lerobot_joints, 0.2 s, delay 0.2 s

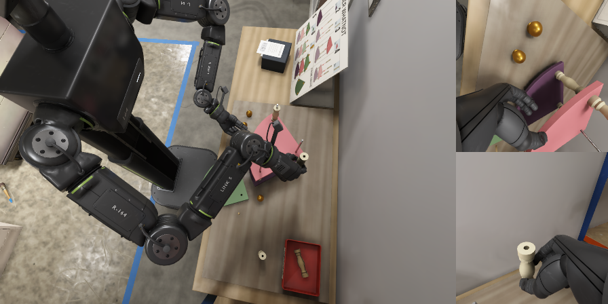R joints 54 31 -66 103 13 -80 124, 609 -85 271, 45 45 -77, 69 -72 -2, 8, tips 13 24 104, 13 52 105, 5 38 53, -8 36 47, -18 35 42. L joints 52 39 -117 114 -31 -61 -78, 426 63 129, 88 -46 10, -11 1 99, 35, tips 12 -15 104, 20 -63 106, 5 -63 105, -8 -34 55, -18 -33 50. Torso joints 925. Base. Camera 491 -308 941, -14 32 -94, 98 17 -8
{"right_j1.pos": 53.5, "right_j2.pos": 31.2, "right_j3.pos": -66.1, "right_j4.pos": 103.2, "right_j5.pos": 12.9, "right_j6.pos": -79.7, "right_j7.pos": 123.9, "right_grip.pos": 10, "right_thumb_x.pos": 12.7, "right_thumb_y.pos": 24.2, "right_thumb_z.pos": 104.2, "right_index_x.pos": 13.4, "right_index_y.pos": 52.3, "right_index_z.pos": 105.1, "right_middle_x.pos": 5.5, "right_middle_y.pos": 37.9, "right_middle_z.pos": 53.1, "right_ring_x.pos": -8.2, "right_ring_y.pos": 35.7, "right_ring_z.pos": 47.2, "right_little_x.pos": -18.4, "right_little_y.pos": 35.3, "right_little_z.pos": 42.4, "left_j1.pos": 52.5, "left_j2.pos": 39.2, "left_j3.pos": -117.2, "left_j4.pos": 114.4, "left_j5.pos": -31.1, "left_j6.pos": -61.2, "left_j7.pos": -77.6, "left_grip.pos": 44, "left_thumb_x.pos": 12.5, "left_thumb_y.pos": -15.4, "left_thumb_z.pos": 104.4, "left_index_x.pos": 19.9, "left_index_y.pos": -63.5, "left_index_z.pos": 105.7, "left_middle_x.pos": 5.3, "left_middle_y.pos": -63.3, "left_middle_z.pos": 105.0, "left_ring_x.pos": -7.9, "left_ring_y.pos": -34.1, "left_ring_z.pos": 55.1, "left_little_x.pos": -18.3, "left_little_y.pos": -33.2, "left_little_z.pos": 49.6, "t1.pos": 925.1, "forward.pos": 0.0, "left.pos": 0.0, "turn_left.pos": 0.0}

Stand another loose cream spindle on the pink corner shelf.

{"right_j1.pos": 65.6, "right_j2.pos": 21.5, "right_j3.pos": -78.0, "right_j4.pos": 96.4, "right_j5.pos": 18.2, "right_j6.pos": -81.2, "right_j7.pos": 131.3, "right_grip.pos": 0, "right_thumb_x.pos": 13.6, "right_thumb_y.pos": 34.9, "right_thumb_z.pos": 101.2, "right_index_x.pos": 14.7, "right_index_y.pos": 42.1, "right_index_z.pos": 101.7, "right_middle_x.pos": 5.5, "right_middle_y.pos": 37.9, "right_middle_z.pos": 53.0, "right_ring_x.pos": -8.3, "right_ring_y.pos": 35.0, "right_ring_z.pos": 47.8, "right_little_x.pos": -18.1, "right_little_y.pos": 35.3, "right_little_z.pos": 42.3, "left_j1.pos": 52.4, "left_j2.pos": 39.2, "left_j3.pos": -117.2, "left_j4.pos": 114.4, "left_j5.pos": -31.2, "left_j6.pos": -61.3, "left_j7.pos": -77.6, "left_grip.pos": 44, "left_thumb_x.pos": 12.6, "left_thumb_y.pos": -15.5, "left_thumb_z.pos": 103.9, "left_index_x.pos": 19.9, "left_index_y.pos": -63.6, "left_index_z.pos": 105.6, "left_middle_x.pos": 5.3, "left_middle_y.pos": -64.0, "left_middle_z.pos": 104.7, "left_ring_x.pos": -7.9, "left_ring_y.pos": -34.1, "left_ring_z.pos": 55.0, "left_little_x.pos": -18.1, "left_little_y.pos": -33.3, "left_little_z.pos": 48.9, "t1.pos": 925.6, "forward.pos": 0.0, "left.pos": 0.0, "turn_left.pos": 0.0}
